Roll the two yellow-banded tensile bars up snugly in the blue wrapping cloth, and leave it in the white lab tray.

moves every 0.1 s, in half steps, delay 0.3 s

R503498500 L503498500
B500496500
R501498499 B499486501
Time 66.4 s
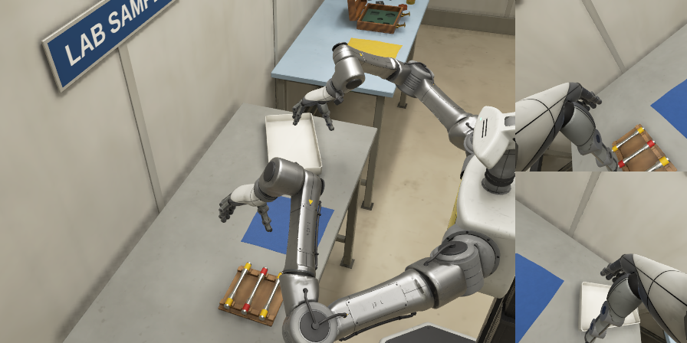C541 R532754598500600500409500543104t509490633i525612635m507613635r489613631e622735633 L481749487500600500591500457104t509510633i525388635m507387635r489387631e516741398

L504498501 B498473503
B497461505
B497451505
B496443506
B496439506
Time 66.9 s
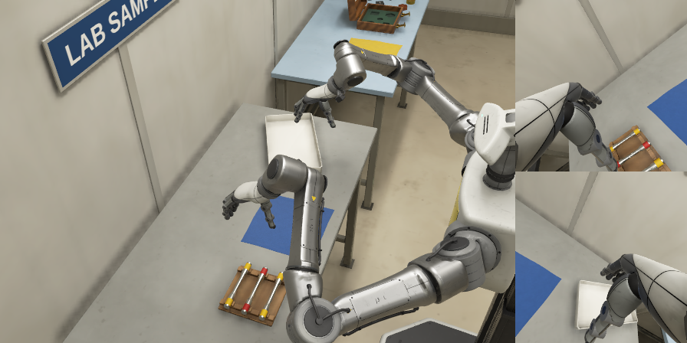C541 R535753603501600500409500542104t509490633i525612635m507613635r489613631e624735638 L484750492501600500591500458104t509510633i525388635m507387635r489387631e519741403

B496439506
B496442506
B496448506
B497457504
B498468503
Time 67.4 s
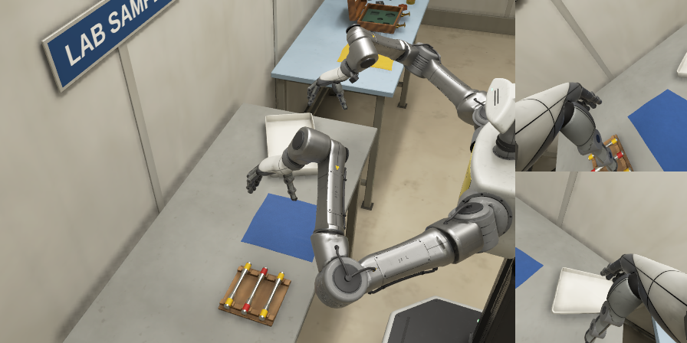C541 R548754630500600500408500540104t509490633i525612635m507613635r489613631e635735664 L500749517500600500592500460104t509510633i525388635m507387635r489387631e536741427

B499481502
hold
hold
hold
hold
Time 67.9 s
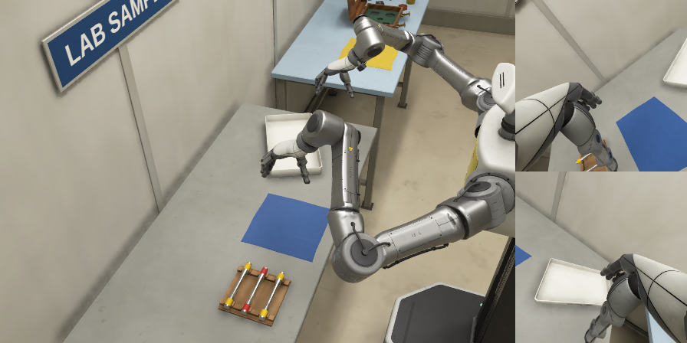C541 R555754645500600499408500539104t509490633i525612635m507613635r489613631e642735682 L508749532500600499592500461104t509510633i525388635m507387635r489387631e547742443

hold
hold
hold
hold
hold
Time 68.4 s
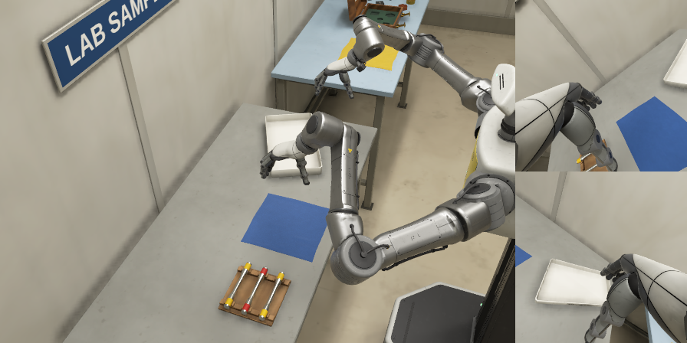C541 R554754644500600500408500539104t509490633i525612635m507613635r489613631e642735682 L508749531500600500592500461104t509510633i525388635m507387635r489387631e547741443

Ri499500500m500496500
Ri497500500m499475496r499483501
Ri494500500m499446477r499454491
Ri493500499m500444458r500434460
Rm501465454r501451443
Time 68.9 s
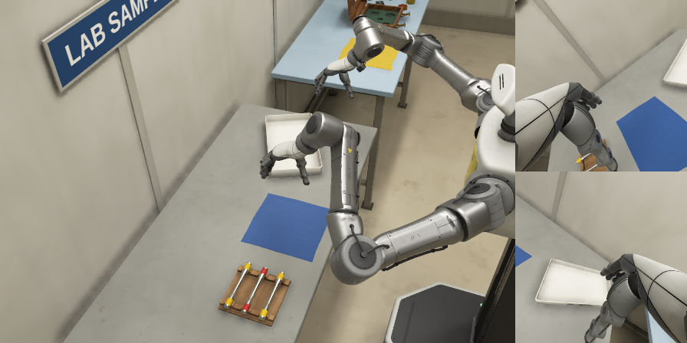C541 R554754643500600500408500539104t509490633i524612635m506610635r489613631e642735682 L508749530500600500592500461104t509510633i525388635m507387635r489387631e547741443

Rm501487473r502479453
Rm501497490
Rm500499494r500501493
hold
Rr500500499
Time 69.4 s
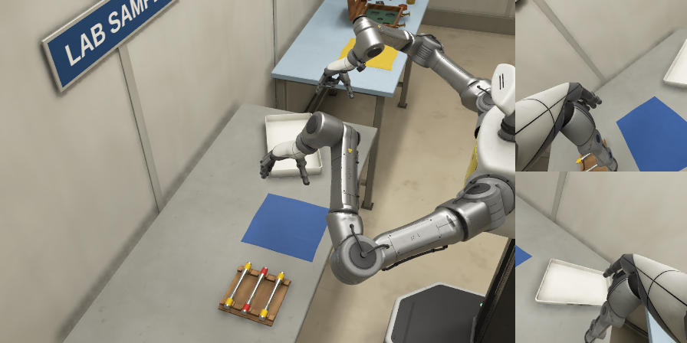C541 R554754643500600500408500539074t509490633i517612634m506548586r489543575e642735682 L508749530500600500592500461104t509510633i525388635m507387635r489387631e547741443

hold
Li498500500m499510500r500504501
Li495500500m498537491r499525499
Li493500500m499558467r499561478
Li494500500m501550450r500563450
Lm501526460r502538445
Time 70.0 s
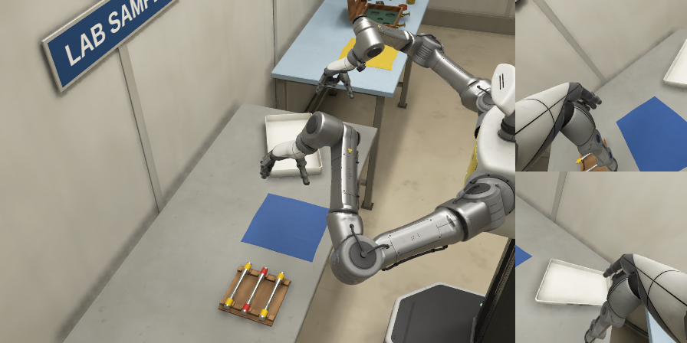C541 R554754644500600500408500539074t509490633i517612634m506547581r489543571e642735682 L508749530500600500592500461103t509510633i524387635m506394635r489390632e547741443

Lm501507482r502510464
Lm501502493r501499488
Lm500501495r500500495
Lm500500496
hold
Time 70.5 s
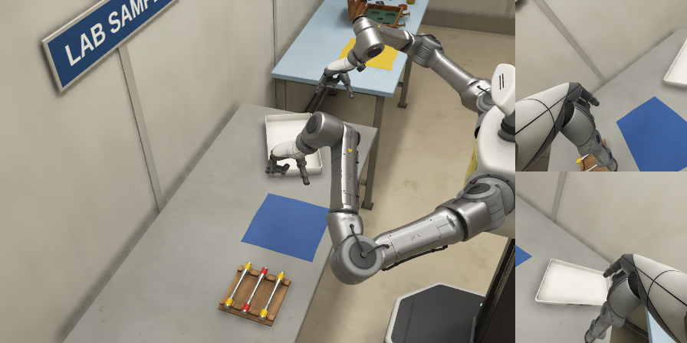C541 R554754644500600500408500539074t509490633i517612634m506547581r489543571e642735682 L508749530500600500592500461073t509510633i517388634m506453585r489457574e547741443

R503502494t501505501i500491502 L503502494t501495501i500508501
R502510484t501508501i499488502 L499512484t501492501i499511501
R498524469t502511500i500486501 L493528467t502489501i500512501
R495538449t502510500i500489500 L489546449t502490500i500510500
R492550435t502510500i500490500 L485560433t502491500i500511500
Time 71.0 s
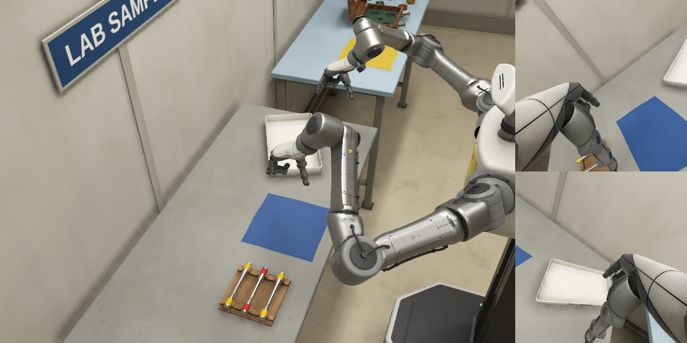C541 R554754643500600500408500539068t509493634i517607635m506547581r489543571e642735682 L508750530500600500592500461068t509507634i517393635m506453580r489457571e547742443

R493556426t502509500i500490500 L484568426t502491500i500511500
R491558422t502510500i500490500 L483570425t502490500i500511500
R493560424t502511500i500490500 L483570425500498500500t502490500i500511500
R491562425t502510500i500495500 L483570425t502491500i500511500
R491562425t500501500i500497499e447542463 L485570425t502491500i500511500
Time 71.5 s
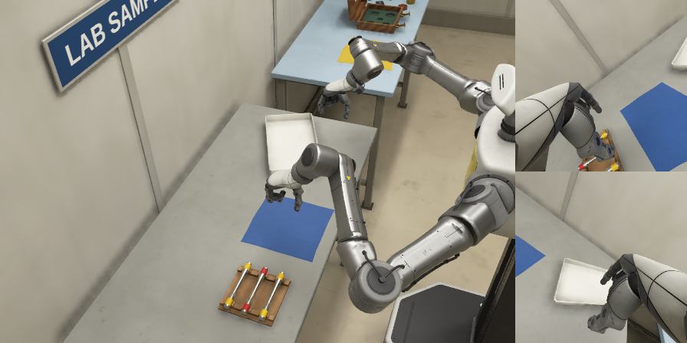C541 R552767627500600500408500539043t512509634i516589636m506547581r489543571e634740679 L504765514500600500592500461043t512492634i517411635m506453580r489457571e556748428

R493562424t501514498i502483497m500500497r500500498e445544455 L485570425t501492500i499505500
R494562425t500498500i500499500m500500499r500501500e450540457 L484570426t501492500i499505500
R494558428t500500501r500500501e451536453 L484570426t501496500i500501500
R492554432t499497501m500500502r500500501e457538456 L485570428t500492498i501513497m500500499r500500499
R495544443i499503500m500500501e465534459 L487564435t500500499i500502500m500500499r500500501
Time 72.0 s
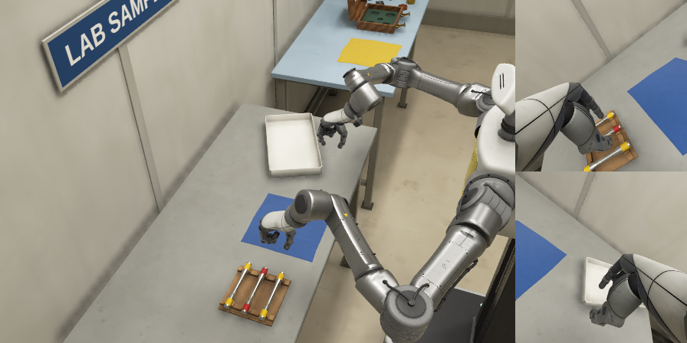C541 R549784606500600500408500539021t514523633i518573634m507547579r489543570e620750670 L498785493501600500592500462022t514478634i516425636m507453580r489457571e571751412

R499532462 L489562449t500498500m501500500r500500501
R500518480 L493556465t500493499i501505499m500500499r500500499
R502508493 L500548483t500502501i500498500m500500501r501500500
L501538496t500500501r501500500
L503524500r500500501
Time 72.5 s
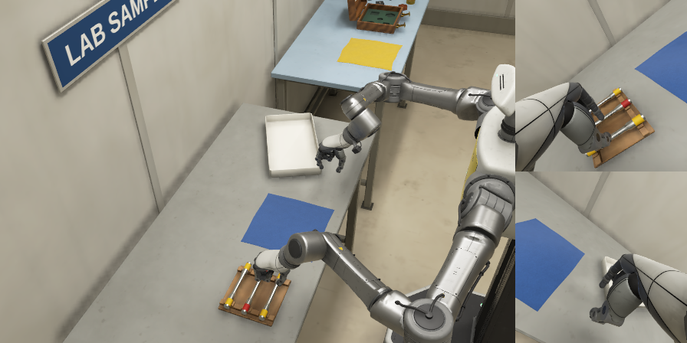C541 R547797591500600500408500539027t514521634i516581635m507547580r489543571e610759659 L494804476501600500592500462015t515472634i516429635m507453580r489457572e581753404

L503512500
L504504501501498501500
hold
L501496501
hold
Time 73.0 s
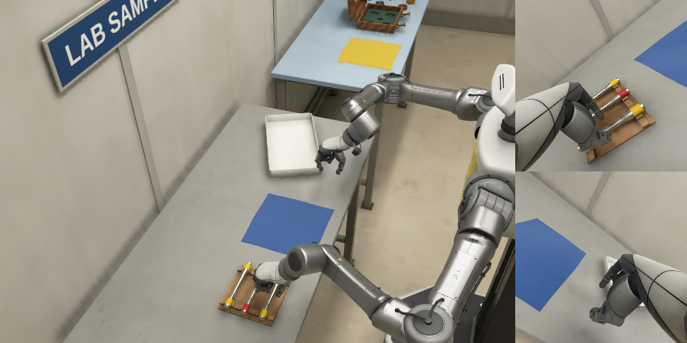C541 R547798590500600500408500539027t514521634i516581635m507547580r489543571e609759658 L494812474500600500593500462014t515471634i517428635m507453581r489457571e583757404

hold
hold
R504496501 L506494503
R506496503
hold
hold
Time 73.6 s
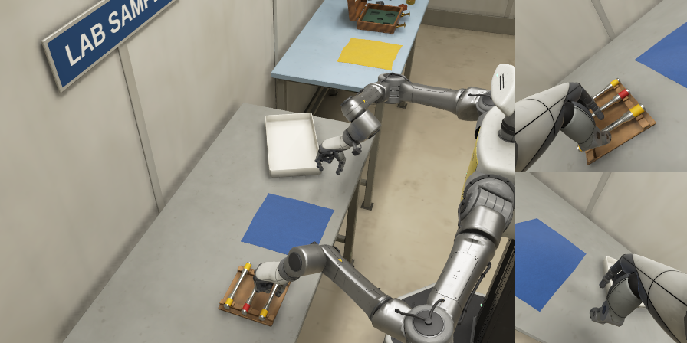C541 R547798590500600500408500539027t514521634i516581635m507547580r489543571e609759658 L494812475500600501593500463014t515471634i517428635m507453581r489457571e583758404

L503498500
Lt501497500i500501500
L503506500t501494500i500504500
L503516503497500500500t501494500
L503522503t501495500i500504500
L501522501t501495500i500504500
L503514500t501496500i500504500
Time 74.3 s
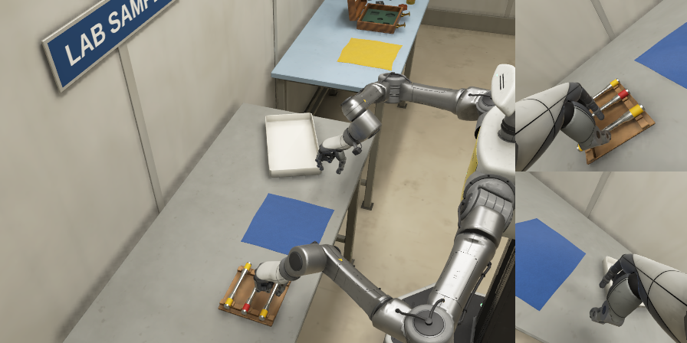C541 R547797591500600500408500539027t514521634i516581635m507547580r489543571e609759658 L494812475500600501593500463011t515468634i517429635m507453581r489457571e583758404

Lt500501500i500505500
Li501505500
L503498503t500499500i500501500
Lt501492498i501504498m500500499r500500499
Lt501486496i501509496m500500496r500500497
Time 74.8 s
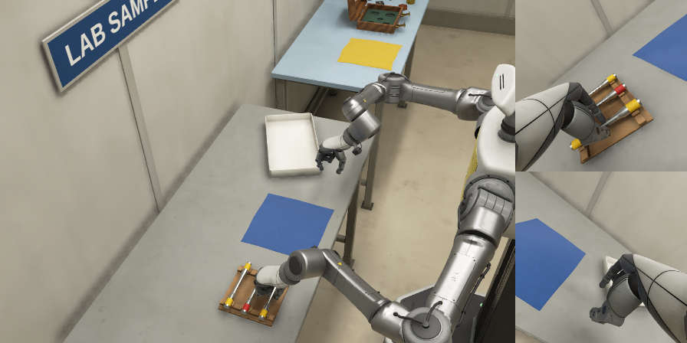C541 R547797591500600500408500539027t514521634i516581635m507547580r489543571e609759658 L494817475500600500593500463002t516463635i517436636m507453581r489457571e583761405

Lt501484495i502513495
Lt501486495m500500496r500500497
L503494500t501486496m500500497r500500497
L503488500t501487496m500500497r500500497
L501478501t501487496m500500497r500500497
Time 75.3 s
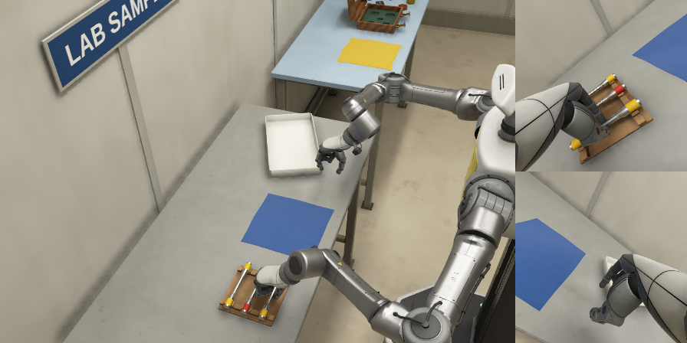C541 R547797591500600500408500539027t514521634i516581635m507547580r489543571e609759658 L494817475500600500593500463000t517462634i517437635m507453577r489457569e583762405

L504464504t501487496m500500497r500499497
L507452510t501487496m500500497r500499497
L514456528t500487495m500500497r500499497
L522468548t500487495m500500497
L532484570t500487496m500500497r500499498
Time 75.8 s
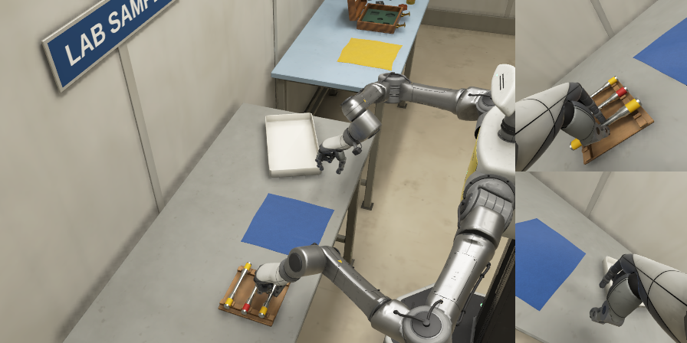C541 R547797591500600500408500539027t514521634i516581635m507547580r489543571e609759658 L494813475500600499593500463000t517461634i517438635m507452573r489456564e582759404

L538496585t500487496m500499498
L543502593500502500500t500487496r500498499
L543502593t500486496m500499499
L543504593t500487496
L543504593t500487496e455544560
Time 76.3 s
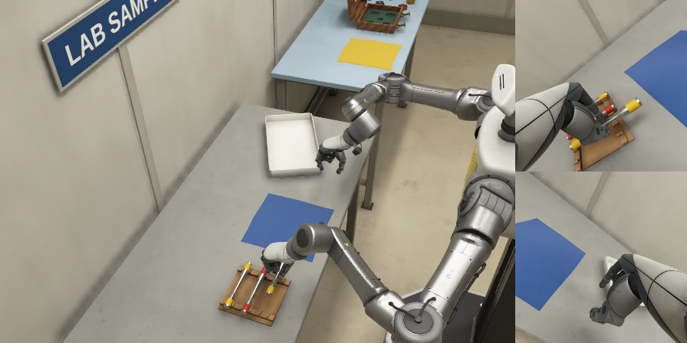C541 R547797591500600500408500539027t514521634i516581635m507547580r489543571e609759658 L500807490500600499593500463000t517461634i517438635m507452568r489455561e577762409

L543504595501502499500t500487495e454540564
L543504593t500487495
L541506588t500487496
L538508583t500487496
L534514575t500487496
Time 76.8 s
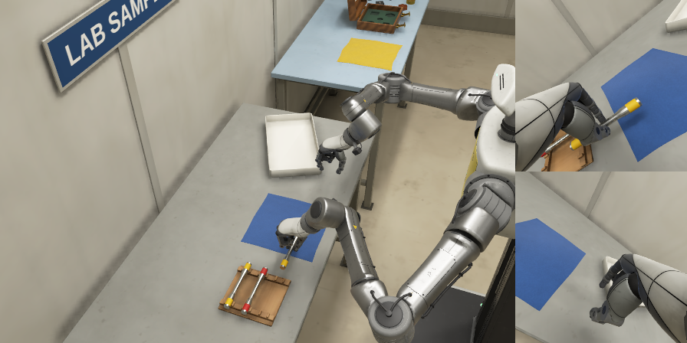C541 R547797591500600500408500539027t514521634i516581635m507547580r489543571e609759658 L511809515500600500592500462001t517461634i517437635m507451568r489453560e566774423

L530520565t500486496
L526524553t500487496
L523524544t500487496
L517516534t500487495
L511510523t500487495
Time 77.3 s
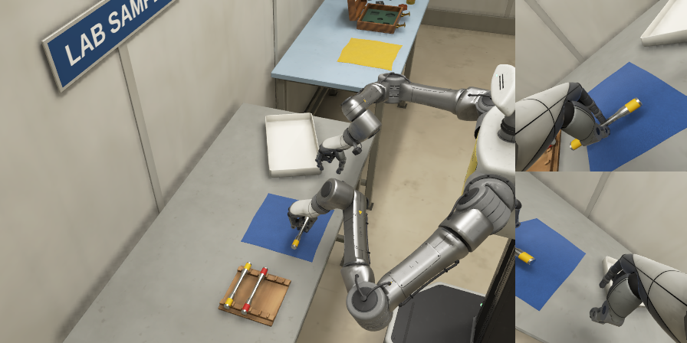C541 R547797591500600500408500539027t514521634i516581635m507547580r489543571e609759658 L521813537501600500592499462001t517461634i517437635m507451568r489453560e558785442

L507504510t500487495
Lt499487496
L503498500t499487496
Lt499487496
Lt499486496
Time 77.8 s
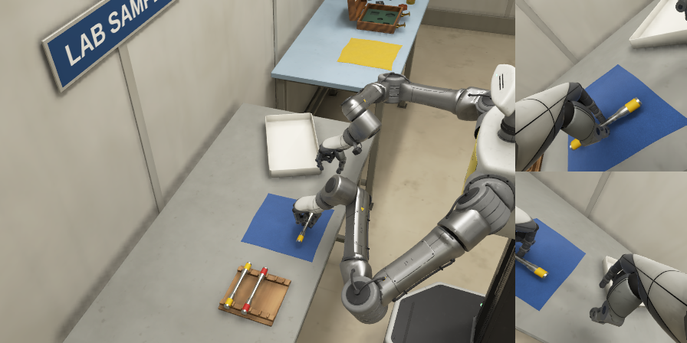C541 R547797591500600500408500539027t514521634i516581635m507547580r489543571e609759658 L524817545500600500592499461001t517461634i517437635m507451568r489453560e557790449

L503504500t499486496
L503512500499500501500t499486496
L501516501t499487495
L501514501t499487495
L501508501t499487495
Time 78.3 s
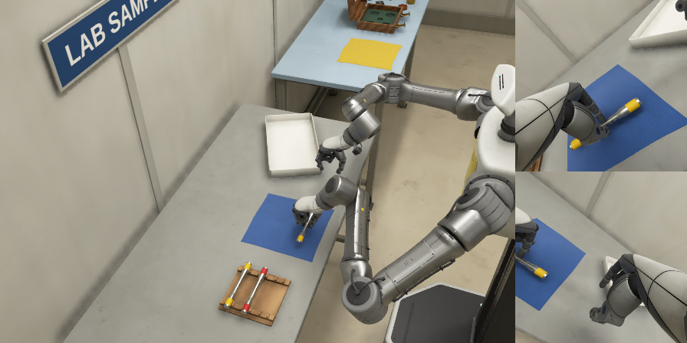C541 R547797591500600500408500539027t514521634i516581635m507547580r489543571e609759658 L524818545501600500592499461001t517461634i517437635m507451568r489453560e557791449

Lt499487496
Lt499487496
Lt499487496
L503498500t499489497i502510497
Lt500496499i501504499
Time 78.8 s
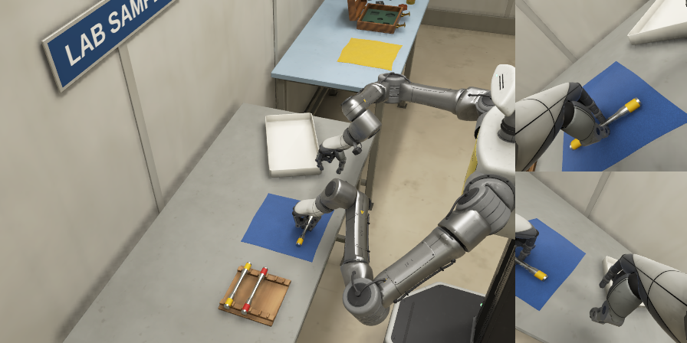C541 R547797591500600500408500539027t514521634i516581635m507547580r489543571e609759658 L524821545500600499592500461001t517461634i517437635m507451568r489453560e558792449

Lt500501500i500499500
hold
Lt500501500
Li500499500
L503498500t500502500i500497500
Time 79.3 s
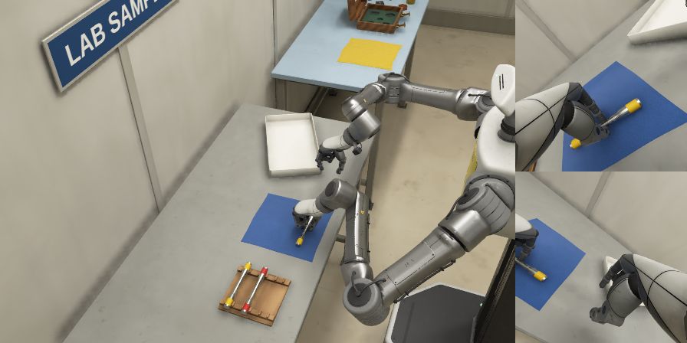C541 R547797591500600500408500539027t514521634i516581635m507547580r489543571e609759658 L524821545500600499592500461002t516462634i517436635m507451568r489453560e558792449

Lt499507500i499493500m500500502r500501503
Lm500504505r500502506
Lm500501506r500503507
Lm499501508r500502507
hold
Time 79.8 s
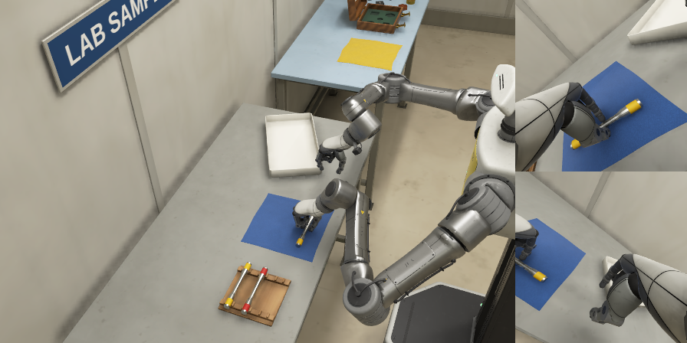C541 R547797591500600500408500539027t514521634i516581635m507547580r489543571e609759658 L524821545500600499592500461008t516466634i517433635m507451568r489454561e558792449

Lm500500505r500500503
L503494500
L503486500m500500502r500500501
L501470501m500500502
L501456501e484476504
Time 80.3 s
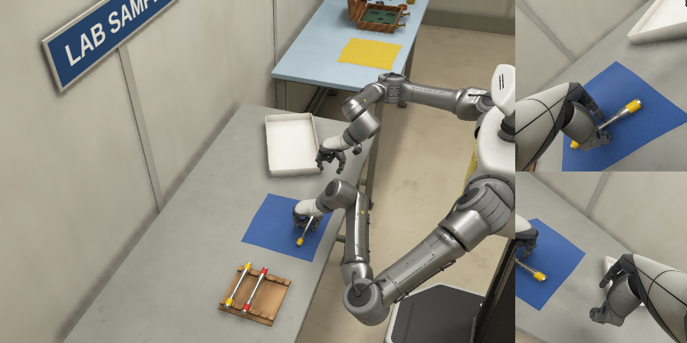C541 R547797591500600500408500539027t514521634i516581635m507547580r489543571e609759658 L524821545500600499592500461013t515470634i516428635m507453578r489457570e558792449

L493448493e483468497
L485448481e487466487
L469460463e496468470
L453476446e508468453
L440488433500498500500e515470444
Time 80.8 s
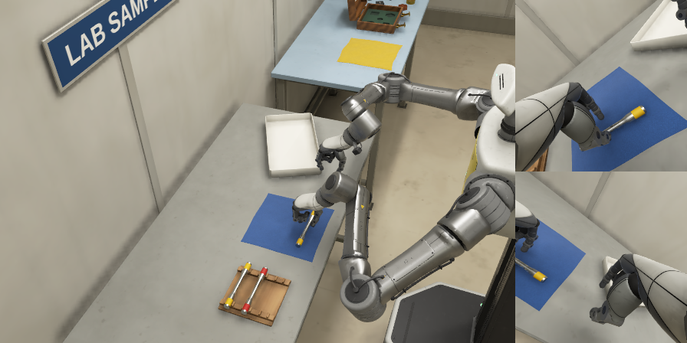C541 R547797591500600500408500539027t514521634i516581635m507547580r489543571e609759658 L523813544500600499592500461013t515471634i516428635m507454580r489457571e555788449

L435492427
L433496426
L432496427
L433494426
L433494426
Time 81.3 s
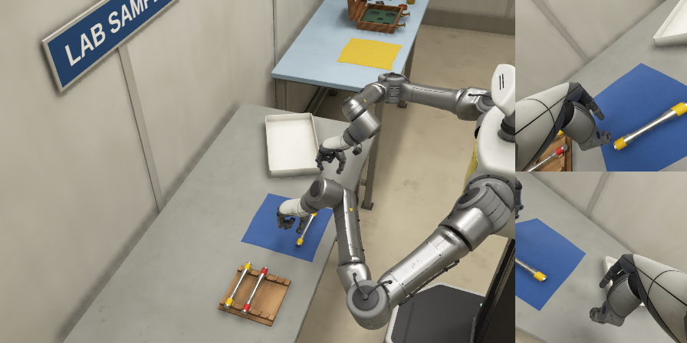C541 R547797591500600500408500539027t514521634i516581635m507547580r489543571e609759658 L510807529500600499593499462013t515471634i516428635m507453580r489457571e558779437

L433494426
L435496427
L435494427
L435494427
L437496433500498503500
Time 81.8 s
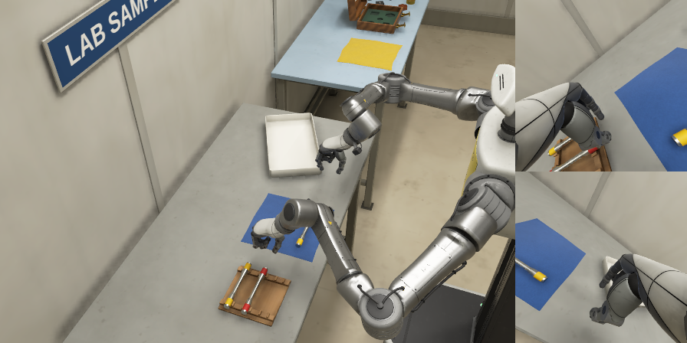C541 R547797591500600500408500539027t514521634i516581635m507547580r489543571e609759658 L490806509501600499592499462013t515471634i516428635m507453580r489457571e562771426

L443502438e496488501
L458510454
L478518471
L492520489
L500516497
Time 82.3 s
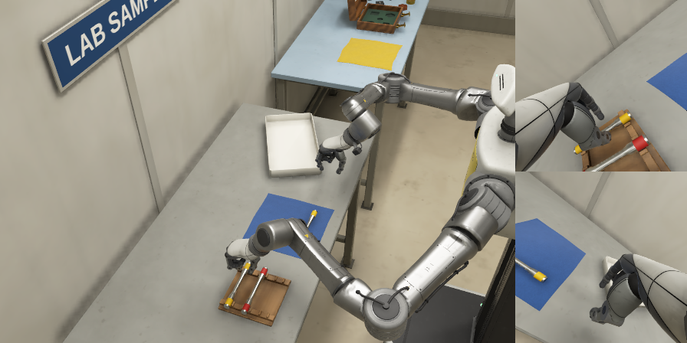C541 R547797591500600500408500539027t514521634i516581635m507547580r489543571e609759658 L472806489500600500593500462013t515471634i516428635m507453580r489457571e563766423

L503508500
hold
hold
L503508503t500498500
L503520503t501495500i500504500
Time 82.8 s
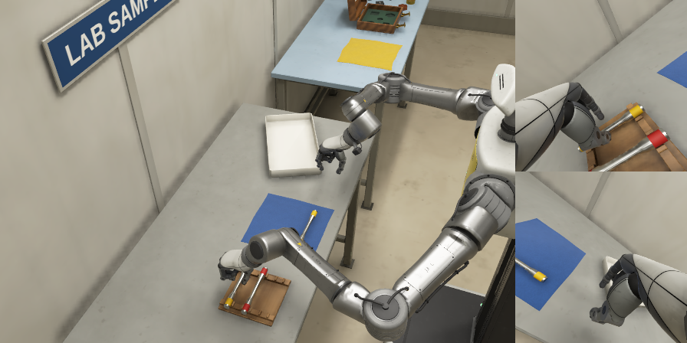C541 R547797591500600500408500539027t514521634i516581635m507547580r489543571e609759658 L468811485500600500593500463013t515471634i516428635m507453580r489457571e564768423

L504524501t501495500
L504522501t501495500i500504500
L504512501t501495500i501505500
Lt501496500
Lt501495500i501505500
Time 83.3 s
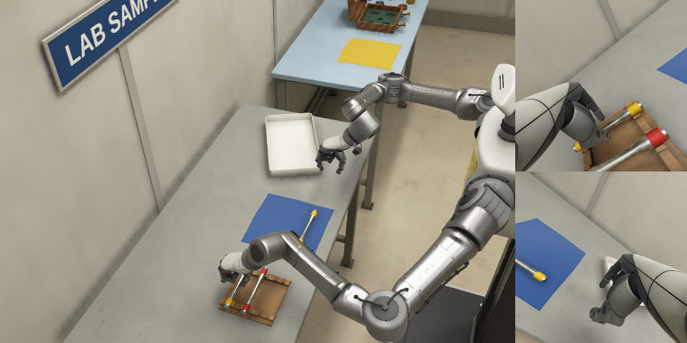C541 R547797591500600500408500539027t514521634i516581635m507547580r489543571e609759658 L468815485500600499593500463008t516467634i516431635m507453580r489457571e564770424

Lt500500499i500504500
L501498501t500498499i499501499
Lt501493498i501506498m500500499r500500499
Lt501487496i501510496m500500496r500500497
Lt501484495i502512496
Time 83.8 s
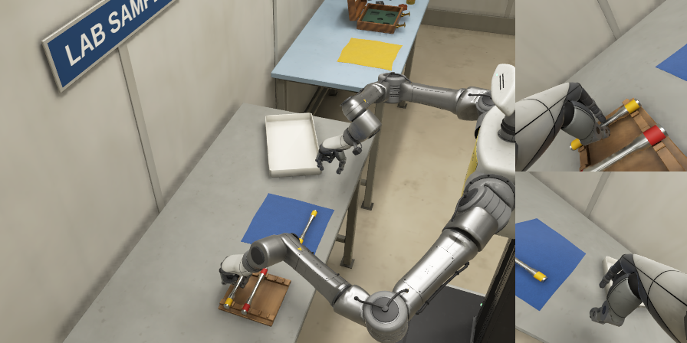C541 R547797591500600500408500539027t514521634i516581635m507547580r489543571e609759658 L469817486500600499593500463001t516462635i517436636m507453580r489457571e564771424

L503494500t501485495i502512496m500500496r500500497
L503486500t501486496m500500497r500500497
L503476503t501486496m500500497r500500497
L506462506t501487496m500500497r500500497
L511452511501500499500t501487495i502513495m500500497r500499497
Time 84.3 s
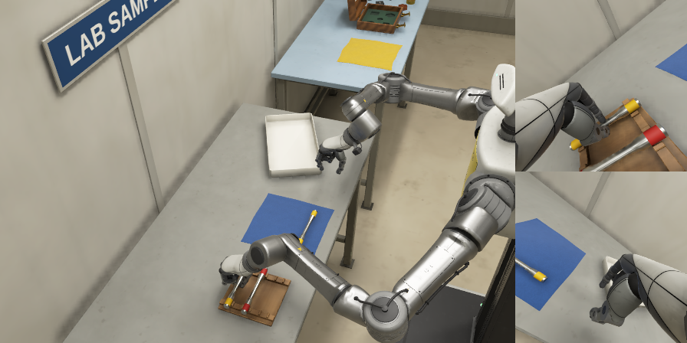C541 R547797591500600500408500539027t514521634i516581635m507547580r489543571e609759658 L468817486500600499593500463000t517461634i517437635m507453576r489456568e564771424

L522456529t501487495m500500497r500499497
L536470546t501487495m500500497r500499497
L549486564t501486496m500500497r500499498
L560498579t501486496m500499497r500499498
L563504584500502500500t501486496r500498499
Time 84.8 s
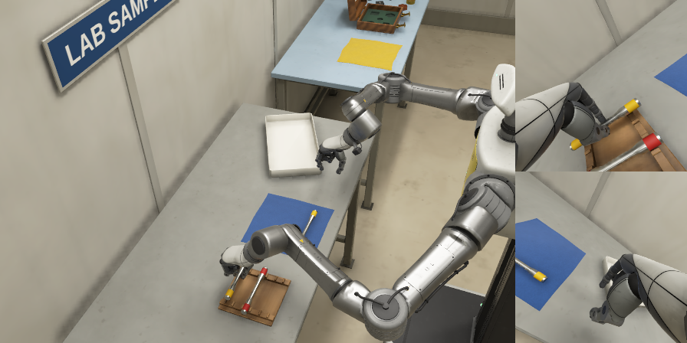C541 R547797591500600500408500539027t514521634i516581635m507547580r489543571e609759658 L471808489500600500593500463000t517461634i517437635m507453572r489456563e563767423

L563504584t501486495
L563504584t500486495
L563504584t500486495e478522541
L563502584t500487496
L563502584t500487496
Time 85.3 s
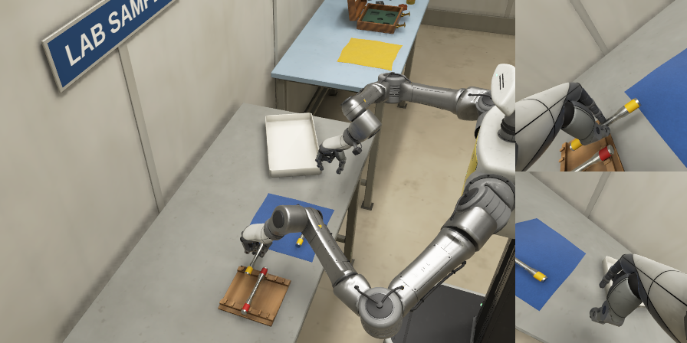C541 R547797591500600500408500539027t514521634i516581635m507547580r489543571e609759658 L485807509500600500593500462000t517461634i517437635m507452568r489453560e561773428

L560504581t500487496
L557510576t500486495
L550516566t500486495
L543520559500502500500t500486495
L538524550t500487496
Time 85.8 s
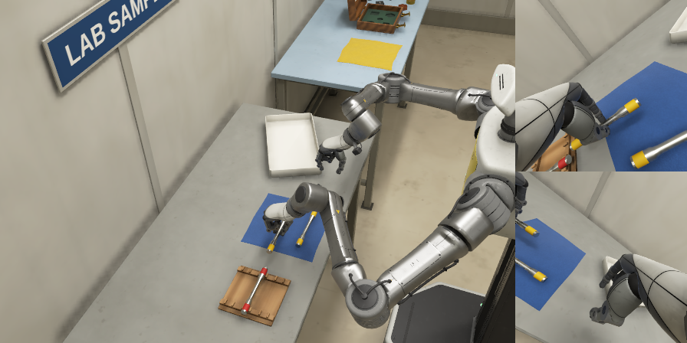C541 R547797591500600500408500539027t514521634i516581635m507547580r489543571e609759658 L502809532500600500593500462000t517461634i517437635m507452568r489453560e556780440

L532522541t500487496
L524516530t500487496
L515510519t500486495
L508504509t500486495
Lt500486495
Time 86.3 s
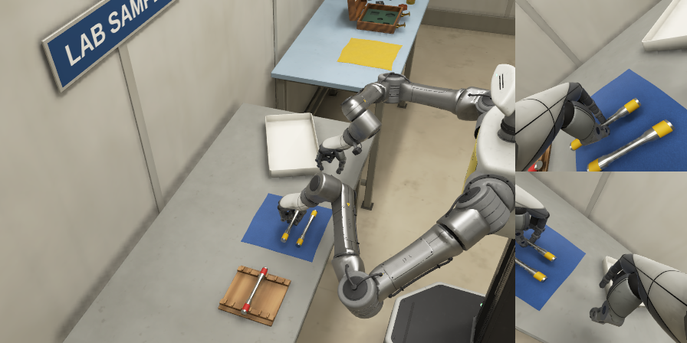C541 R547797591500600500408500539027t514521634i516581635m507547580r489543571e609759658 L513815547500600500592500462000t517461634i517437635m507452568r489453560e554788452

Lt500487496
Lt500487496
L503500500t500487496
L501506499t500486495
L501514499t500486495
